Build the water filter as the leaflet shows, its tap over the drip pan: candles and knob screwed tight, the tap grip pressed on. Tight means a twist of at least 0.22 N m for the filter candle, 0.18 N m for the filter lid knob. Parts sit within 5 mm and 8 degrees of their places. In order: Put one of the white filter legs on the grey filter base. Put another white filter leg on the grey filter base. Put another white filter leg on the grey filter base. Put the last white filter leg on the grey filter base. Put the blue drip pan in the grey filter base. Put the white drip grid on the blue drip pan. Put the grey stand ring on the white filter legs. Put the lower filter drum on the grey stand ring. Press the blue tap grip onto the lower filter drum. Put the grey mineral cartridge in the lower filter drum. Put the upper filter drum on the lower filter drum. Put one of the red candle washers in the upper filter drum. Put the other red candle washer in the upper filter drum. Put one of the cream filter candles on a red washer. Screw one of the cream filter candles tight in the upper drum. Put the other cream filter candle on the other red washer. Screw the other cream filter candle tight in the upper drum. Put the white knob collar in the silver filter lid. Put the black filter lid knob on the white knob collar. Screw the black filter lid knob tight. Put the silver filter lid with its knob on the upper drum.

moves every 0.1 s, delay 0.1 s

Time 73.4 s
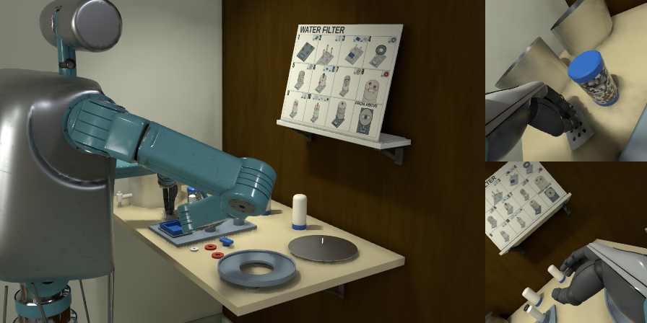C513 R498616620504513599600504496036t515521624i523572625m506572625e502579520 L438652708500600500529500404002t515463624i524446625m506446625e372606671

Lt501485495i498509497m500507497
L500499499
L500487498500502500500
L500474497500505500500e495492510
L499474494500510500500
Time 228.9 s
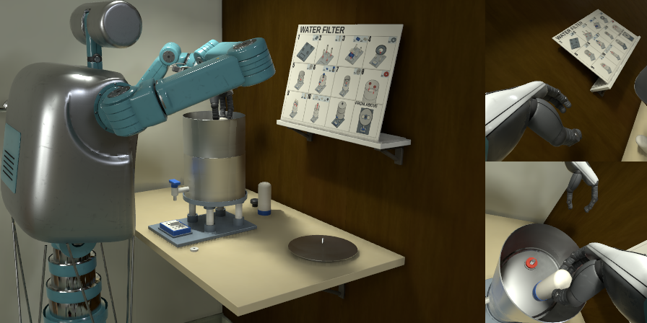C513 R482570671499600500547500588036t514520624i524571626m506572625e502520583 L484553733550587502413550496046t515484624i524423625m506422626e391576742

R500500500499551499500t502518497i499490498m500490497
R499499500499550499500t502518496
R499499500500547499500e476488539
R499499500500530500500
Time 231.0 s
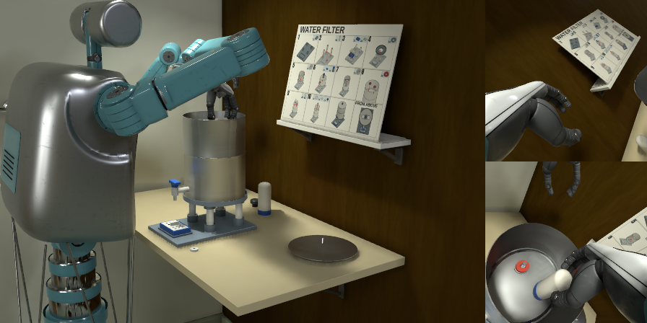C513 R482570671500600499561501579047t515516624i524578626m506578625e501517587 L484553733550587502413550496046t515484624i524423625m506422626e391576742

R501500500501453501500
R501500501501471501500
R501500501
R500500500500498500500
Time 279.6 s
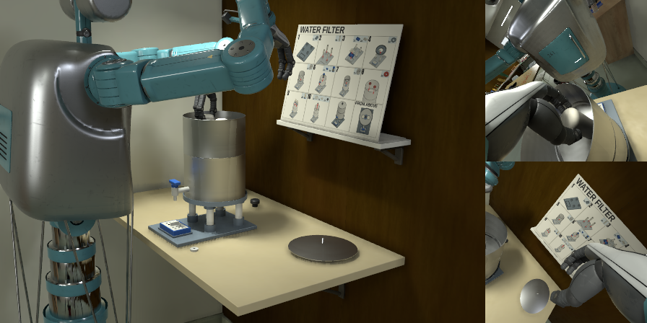C513 R519533629500600500573501568047t515516625i524577625m506578625e501521550 L470570688500600501542499591045t515484625i524423626m506424625e419531724

L500500501500450499500e461499531
L500500500499450499500
L500500500499450499500t500499500
L500500500499450499500e466485517
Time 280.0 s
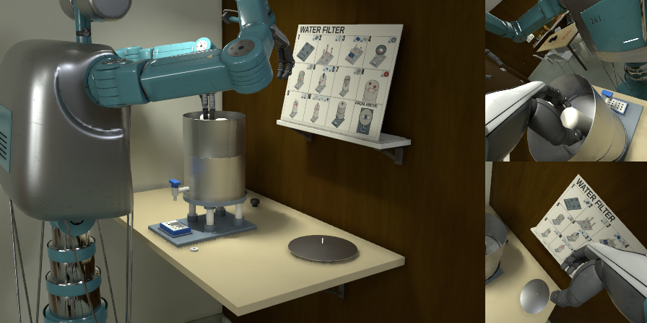C513 R519532629500600500573500568047t515516625i524577625m506578625e501521550 L470570688500600501470499596047t515485625i524423625m506423625e403530737

L500499500499451499500
L499499499499452499500
L499500499499454499500
L500500499499455499500
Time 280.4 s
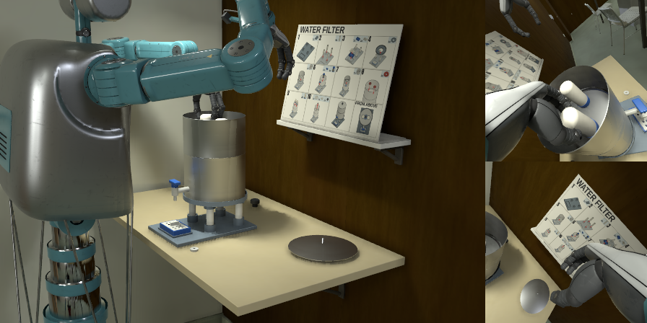C513 R519532629500600500573500568047t515516625i524577625m506578625e501521550 L470570688500600501415499553046t515484625i524423625m506423625e391523742

Re499500500 L500499500499455500500e508490495
L501499500500454500500
L501499500500452500500
L501499499500450499500
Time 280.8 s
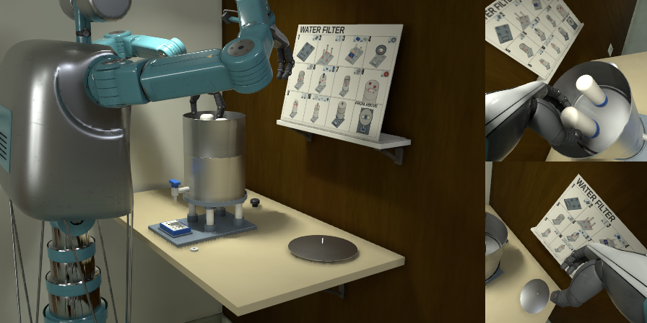C513 R519533629500600500573501568047t515516625i524577625m506578625e501521550 L470570688500600500401500489046t515484625i524423625m506423625e394518740

L501500499500450499500e537486473
L500500500501463500500
L500500500501482500500
hold
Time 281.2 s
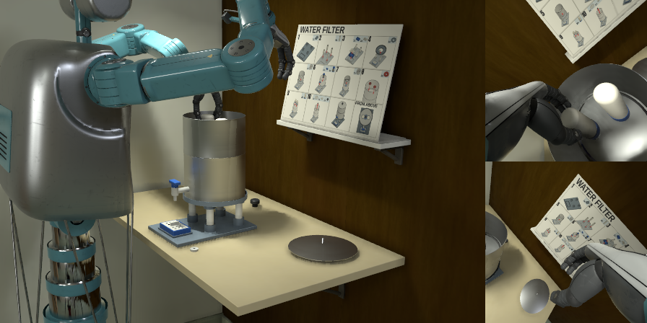C513 R519533629500600500574500568047t515516625i524577625m506578625e501521550 L470570688501600500424501435046t515484625i524423625m506423625e407513731

hold
Lt500499500i500501500m501501500
Lt500494500i500505500m501505500
hold
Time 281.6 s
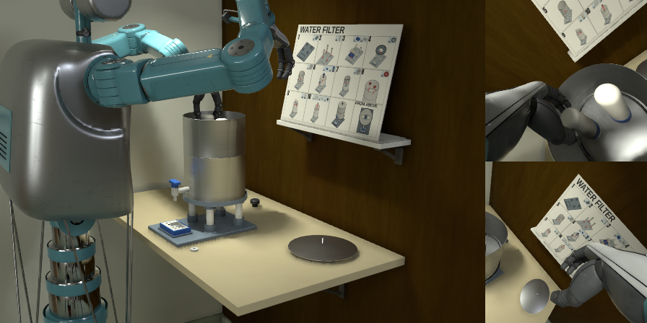C513 R519533629500600500573500568047t515516625i524577625m506578625e501521550 L470570688501600501425501433045t515483625i524423625m506424625e408513730

Lt500494500i500505500m500505500
Lt500499500i500501500m500501500
Lt500492498i499504499m499504498
L500500500500503501500t501484496i499507498m499507497
L500500500500520501500t501480495i499509498m499509497
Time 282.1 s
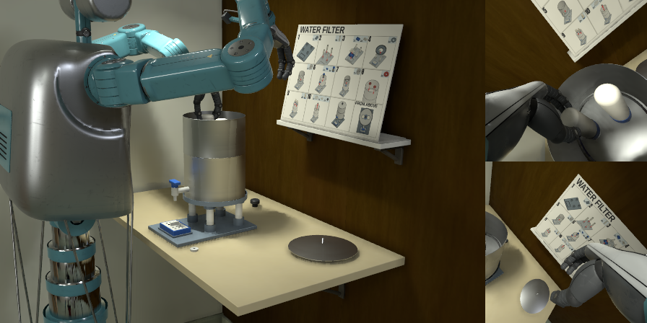C513 R519533629500600500573500568047t515516625i524577625m506578625e501521550 L470570688501600501425501434038t516480625i524427625m506427625e408513730

L499500500499539500500t500484497i499507499m500508498
L499500501499548500500t500487497m500507498
L499500501500549500500t500485497e467510520
L500500500500549500500t500483496i499509498m500509498
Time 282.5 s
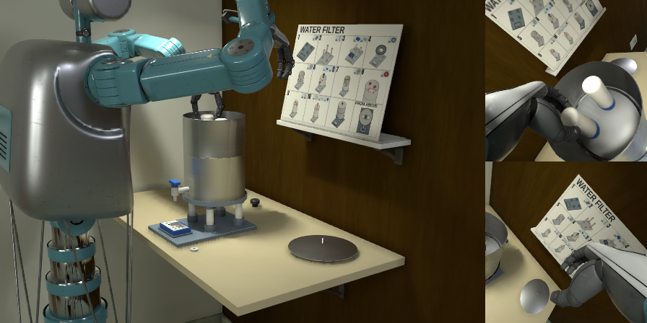C513 R519532629500600500573500568047t515516625i524577625m506578625e501521550 L470570688500600500401500483036t516479624i523427625m506427625e398517737

L500500500500548500500t500482496
L500500500499546500500
L500500500499545500500
L500500500500547500500
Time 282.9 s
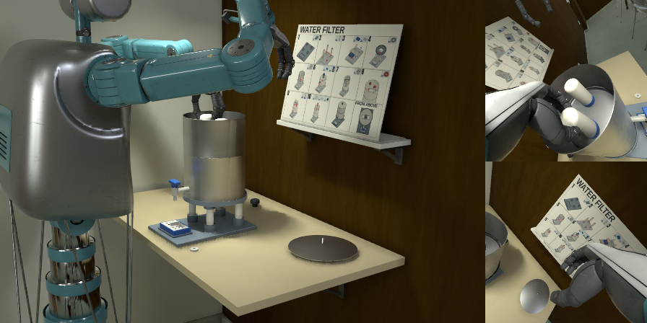C513 R519532629500600500573500568047t515516625i524577625m506578625e501521550 L470570688500600500413500550036t516479624i523428625m506427625e391522742

L500500500501549500500
L500500500500550500500
L500499500500550500500
L500499499500550500500e538504477
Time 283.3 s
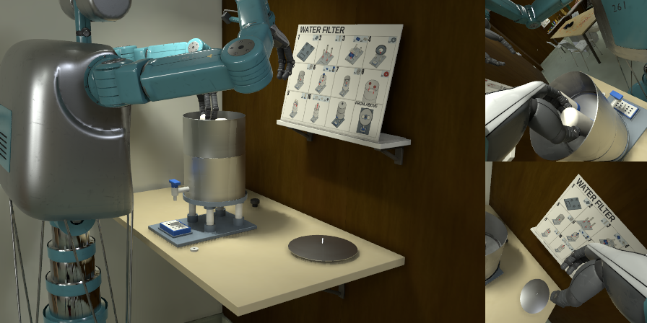C513 R519533629500600500573500568047t515516625i524577625m506578625e501521550 L470570688500600500467500594036t516479624i523428625m506427625e398530739

L500500499501550500500
L500499499501550500500
L500499499501549500500
L500499499501535500500e526494474
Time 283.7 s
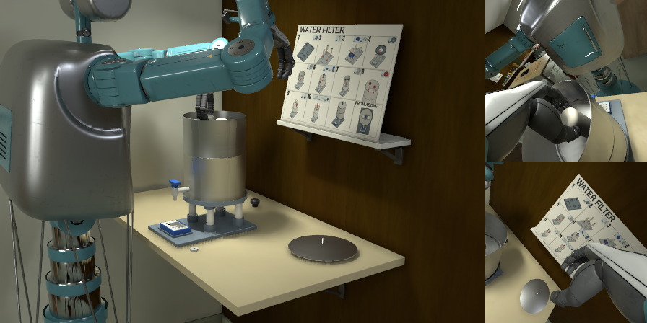C513 R519533629500600500573501568047t515516625i524577625m506578625e501521550 L470570688500600499539501592036t516479624i523428625m506427625e414531728

L500499499502516500500
Lt499482495
hold
Lt499483496i500507499m500507498
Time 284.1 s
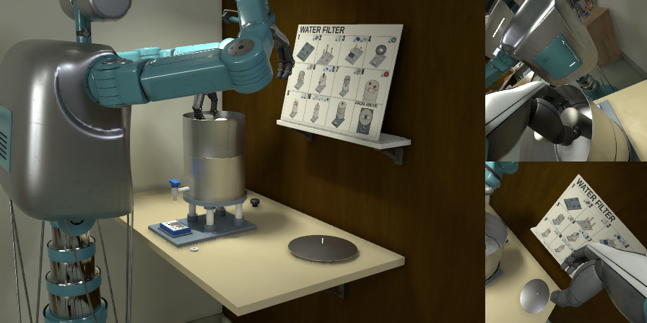C513 R519532629500600500573501568047t515516625i524577625m506578625e501521550 L470570688500600499559500581036t516479624i523428625m506428625e421530722

Lt500492499i500503500m500503499
Lt501500500i500499500m500499500
Lt500501500
Lt500501500i500498500m500498500
Lt500501500i500497500m500498500
L500500500500499500500t500503500i500496500m500496500
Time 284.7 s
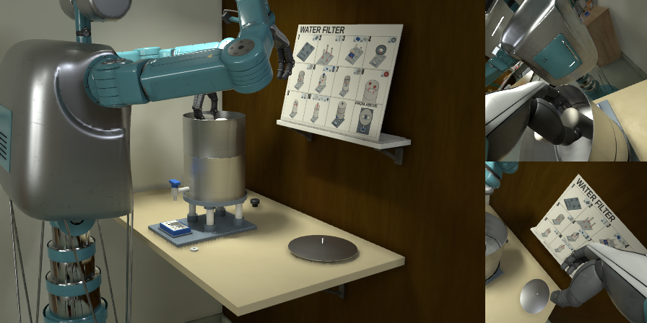C513 R519532629500600500573500568047t515516625i524577625m506578625e501521550 L470570688500600500558500581040t516482625i524426625m506426625e421530722

L500500500500485500500i500498500m500497500
L500501501500466500500
L499501501500454500500e466502532
L499500501499451500500
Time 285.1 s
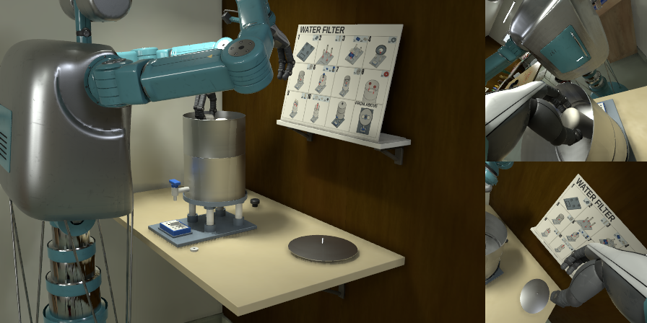C513 R519533629500600500573500568047t515516625i524577625m506578625e501521550 L471570688500600501538499593046t516484625i524423625m506422625e416531726

L500500500499450499500t499500500i500499500
L500500500499450499500e461492524
L500500500499450499500
L500500500499451499500
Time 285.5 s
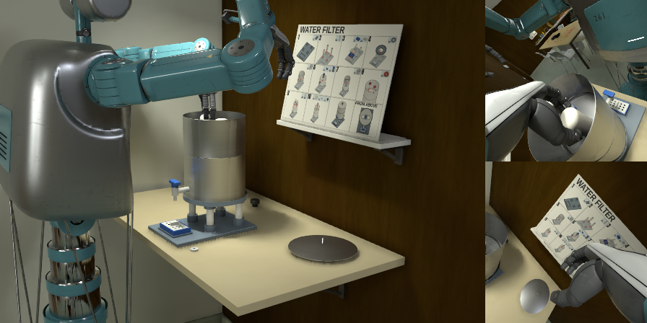C513 R519532629500600500573501568047t515516625i524577625m506578625e501521550 L470570688500600501467499594047t515484625i524423625m506422625e400529738

L500500500499452500500
L500499499499454500500
L499499499500455499500
L499500499500455499500
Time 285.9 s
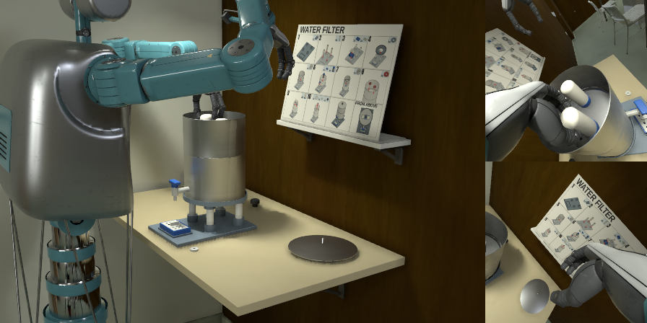C513 R519533629500600500573501568047t515516625i524577625m506578625e501521550 L470570688500600501413499550047t515484625i524423625m506422625e391522742

L500500500499454499500
L501500500499452500500
L501500500500451500500
L501500500500450500500e535486476
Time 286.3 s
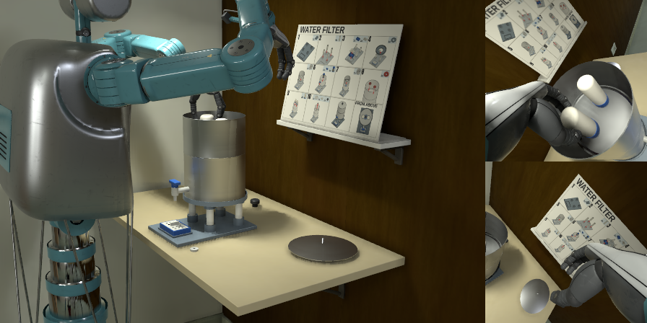C513 R519532629500600500573501568047t515516625i524577625m506578625e501521550 L470570688500600500401500485047t515484625i524423625m506422625e396517739

L501499500500457500500
L500499500501476500500
hold
hold
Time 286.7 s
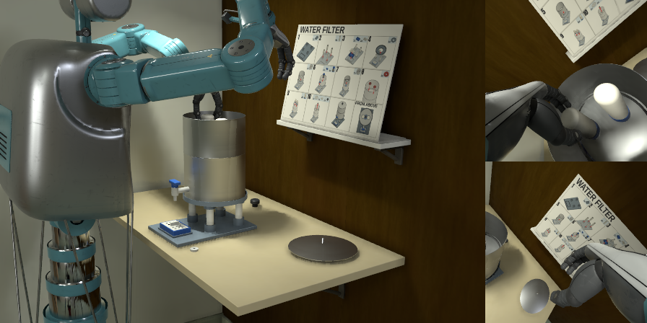C513 R519533629500600500574501568047t515516625i524577625m506578625e501521550 L471570688501600500425501434047t515484625i524423625m506422625e407513730

L500500500500500500500
hold
hold
Lt500495500i500504500m500505500
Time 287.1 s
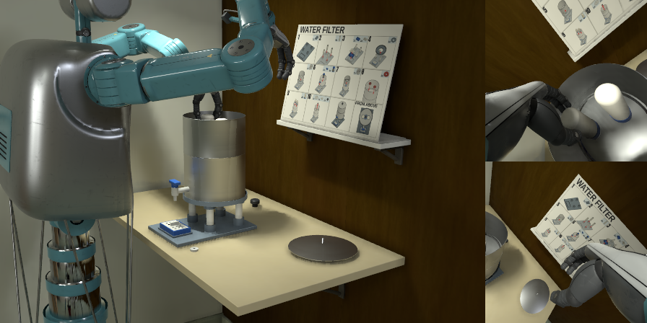C513 R519532629500600500573500568047t515516625i524577625m506578625e501521550 L470570688501600500425501433047t515484625i524423625m506422625e408513730

Lt500494500i500505500
Lm500505500
Lt500495500i500505500m500505500
Lt500496499i500501500m500502499
L500501500500503500500t501489498i499504499m500505498
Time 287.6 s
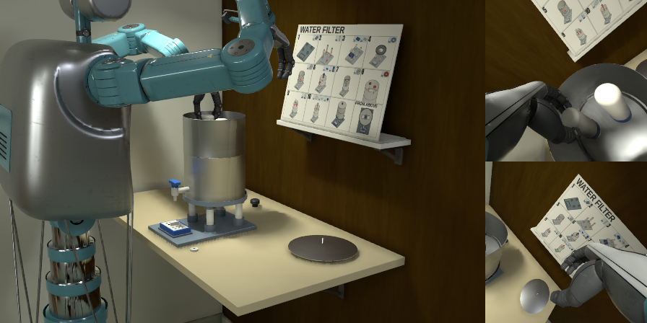C513 R519532629500600500573500568047t515516625i524577625m506578625e501521550 L470570688501600500425501434038t515480625i524427625m506427626e408513730

L500501500500520501500t501482496i499507498m500507497
L500500500500539501500t501481495i499509498m500508497
L499500500500548500500i499509499m500509498e465510525
L499500500500549500500t501482496
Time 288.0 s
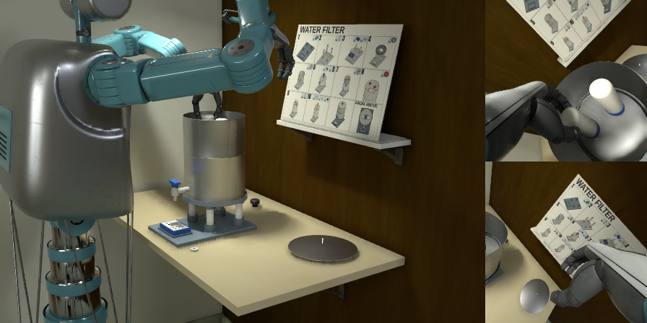C513 R519532629500600500573500568047t515516625i524577625m506578625e501521550 L470570688500600501409500457036t515479624i524427625m506428625e402515735

L500500500500548500500i499510498
L500500500499546500500
L500500500499545500500
L500500500500545500500
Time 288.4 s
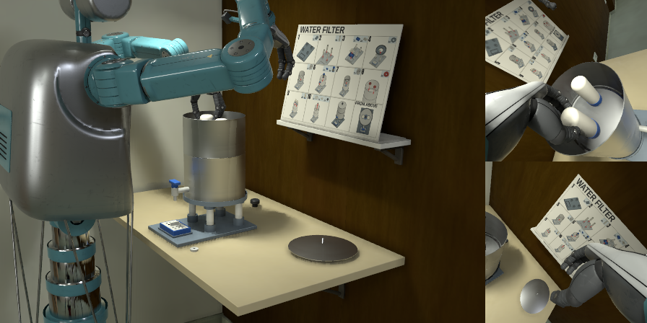C513 R519532629500600500573500568047t515516625i524577625m506578625e501521550 L470570688500600500403500526036t515479624i524428625m506428625e391520742

L500500500501546500500
L500500500501548500500
L500500500500550500500
L500500499500551500500e533510483
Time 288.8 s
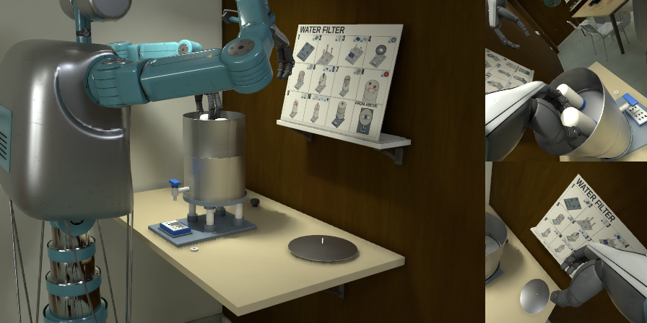C513 R519532629500600500573500568047t515516625i524577625m506578625e501521550 L470570688500600501441500581036t515479624i524428625m506428625e395527741

L500500499501550500500
L500500499501550500500
L499500500501550500500
L499500500501549500500e537495467
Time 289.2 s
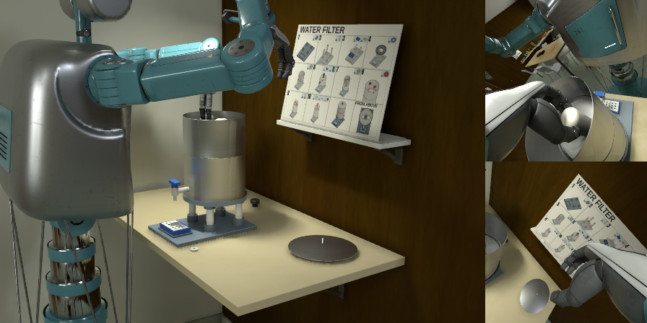C513 R519533629500600500573501568047t515516625i524577625m506578625e501521550 L471570688501600500510500599036t515479624i524428625m506428625e410531732

L499500499501537501500
L500499499501518501500
hold
L499500501502500499500
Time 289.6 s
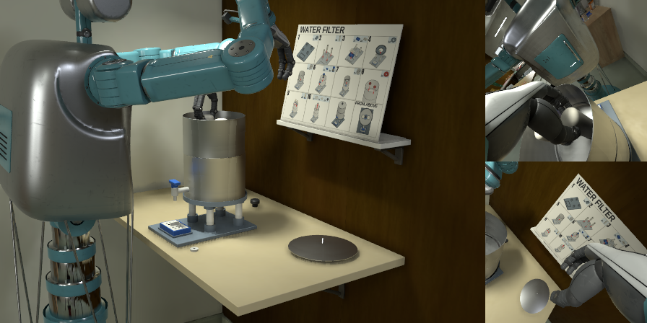C513 R519533629500600500573501568047t515516625i524577625m506578625e501521550 L470570688500600499558501581036t516479624i524428625m506428625e421530722

hold
hold
Lt500482496i499508499
Lt500491499i500504500m500504499
Lt501500500i500499500m500500501
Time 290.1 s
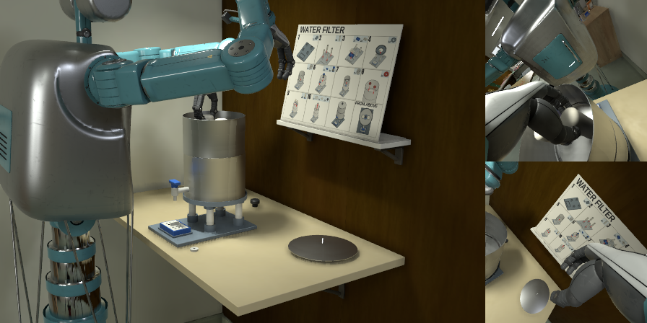C513 R519533629500600500573500568047t515516625i524577625m506578625e501521550 L470570688500600500558500581036t515479624i524428625m506428625e421530722

Lt500501500m500499500
L500500500t500501500i500498500m500498500
Lt500501500i500498500m500497500
L500500500500497500500t500503500i500496500m500496500
L500500500500480500500t501503500i500497500
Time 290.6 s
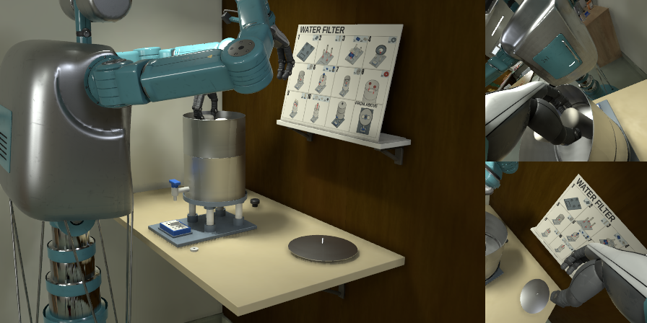C513 R519533629500600500573500568047t515516625i524577625m506578625e501521550 L470570688500600500558499581041t515482625i524426625m506426626e421530722

L500500500500461500500e471502528
L499500501500452500500t500501500m500499500
L499500501499450499500
L500501500499450499500e461496527
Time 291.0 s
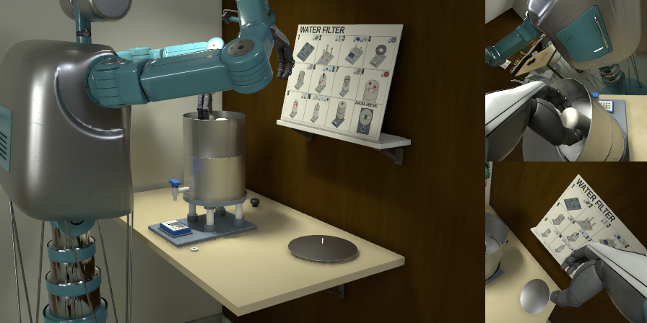C513 R519532629500600500573500568047t515516625i524577625m506578625e501521550 L470570689500600502506498600046t516485625i524423625m506423626e411531731

L500500500499450499500t500499500i500499500
L500499500499450499500
L500499499499451499500e473482511
L500500499499453499500
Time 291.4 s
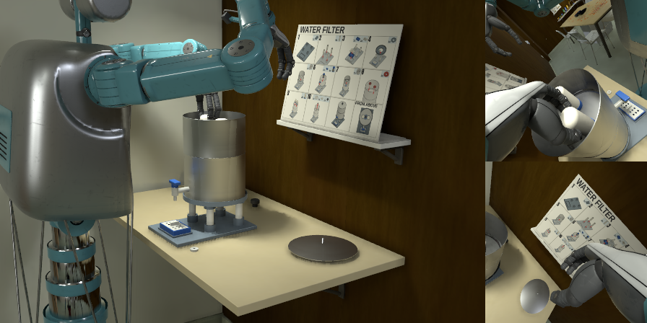C513 R519532629500600500573500568047t515516625i524577625m506578625e501521550 L470570689500600501438499578046t515484625i524423625m506423626e396527740

L500500499499454499500
L500499499499455500500e499487498
L500499500499455500500
L501500500499453499500
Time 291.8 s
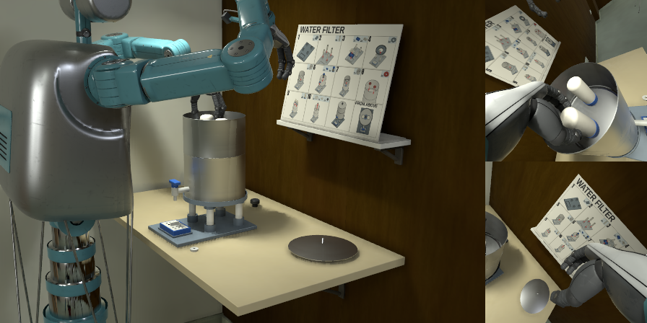C513 R519532629500600500573501568047t515516625i524577625m506578625e501521550 L470570688499600501403499523046t515484625i524422625m506423626e391520741

L501500500500452499500
L500500499500451500500
L500500499500450500500
L501499500500462500500
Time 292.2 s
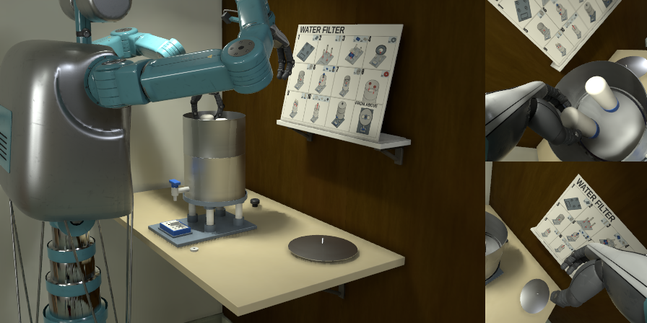C513 R519532629500600500573501568047t515516625i524577625m506578625e501521550 L470570688500600500411500454046t515484625i524422625m506423626e400516736

L500499500501482500500
hold
hold
Lt500499500i500501500m500501500
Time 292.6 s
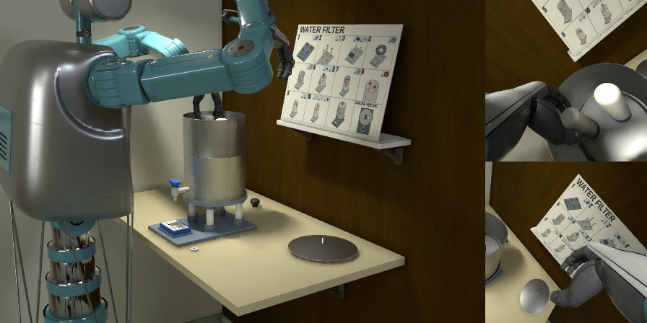C513 R519532629500600500573500568047t515516625i524577625m506578625e501521550 L470570688501600501425501433046t515484625i524422625m506423626e408514730

Lt500494500i500505500m500506500
hold
Lt500495500i500505500m500506500
Lt500499499i499500500m500501499
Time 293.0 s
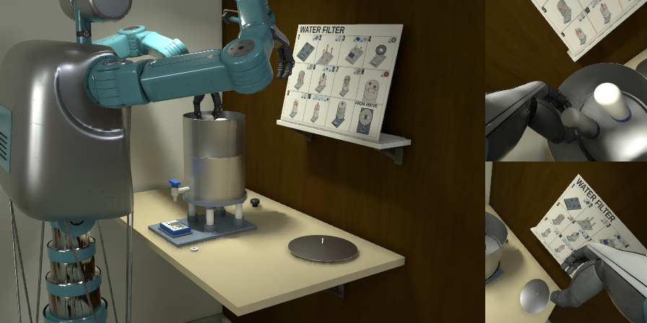C513 R519532629500600500573500568047t515516625i524577625m506578625e501521550 L470570688500600501425501434038t516480625i524427625m506427626e408514730

Lt500492498i499503499m500504498
L500501500500503500500t501485497i499506499m500507498
L500500500500520500500t501481496i499509498m500510497
L500500500500539500500e469507523
L500500500499548500500t501482496i499509498m500510497
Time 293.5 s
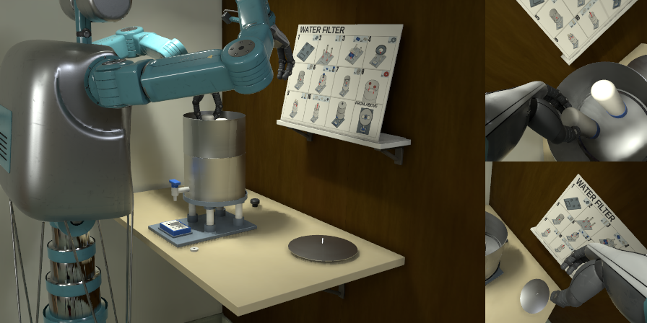C513 R519533629500600500573500568047t515516625i524577625m506578625e501521550 L470570688500600501414501450036t516478624i524427625m506428625e406515732

L500500500500549501500
L500500500500549500500
L500500500499548500500
L500500500500546500500
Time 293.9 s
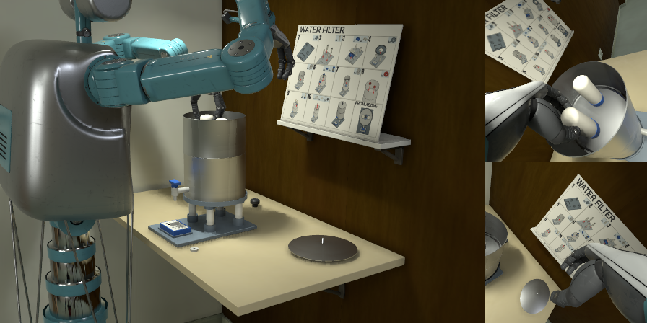C513 R519533629500600500573500568047t515516625i524577625m506578625e501521550 L470570688500600501402500519036t516478624i523427625m506428625e393520741

L500500500500545500500
L500500500500547500500e511514497
L500500500500549500500
L500500499500550500500
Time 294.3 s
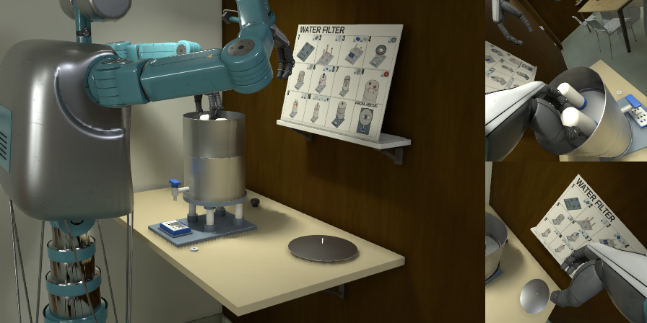C513 R519532629500600500573500568047t515516625i524577625m506578625e501521550 L470570688500600500435500576036t516479624i523427625m506428625e393526742

L500500499500550500500
L499500499500550500500e536505478
L499500499501550500500
L500500500501550500500
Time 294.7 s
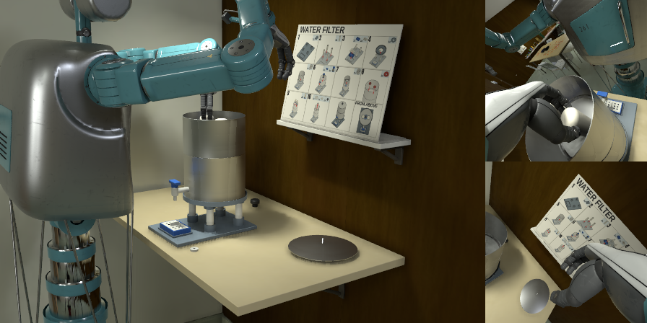C513 R519533629500600500573501568047t515516625i524577625m506578625e501521550 L470570688500600500503500600036t516479624i523428625m506428625e406531735

L500500500501549500500t500481496
L499499499501535500500
L499499499501516500500
hold
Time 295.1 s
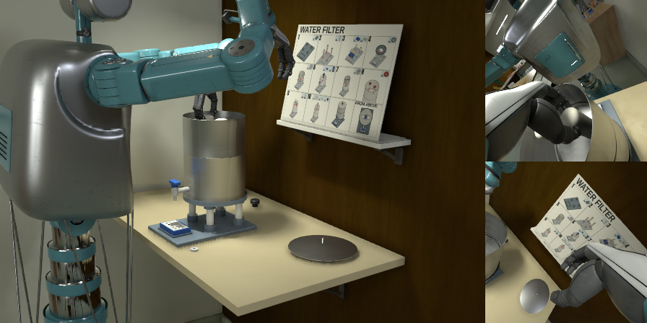C513 R519533629500600500573501568047t515516625i524577625m506578625e501521550 L471570688500600499557501582036t516479624i523428625m506428625e420532723

hold
Lt499483496i500507499m500508498
Lt500492499i500503500m500503499
L499500500501500500500t500501500i500499500m500499500
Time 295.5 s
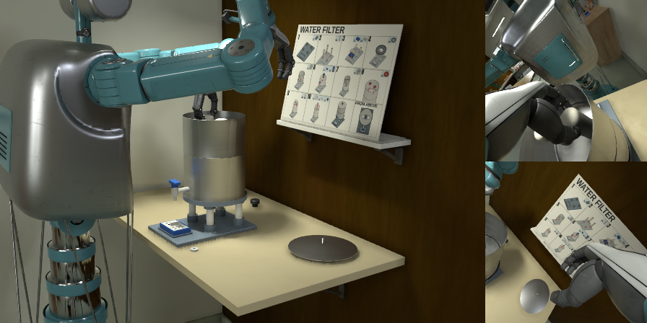C513 R519533629500600500573501568047t515516625i524577625m506578625e501521550 L471570688501600499558500581036t516479624i524428625m506428625e421531722

hold
Lt500501500i500498500m500498500
L500500501500497500500t500501500i500497500m500498500e497496503
L500500501500480500500t500503500i500496500m500496500e486498515
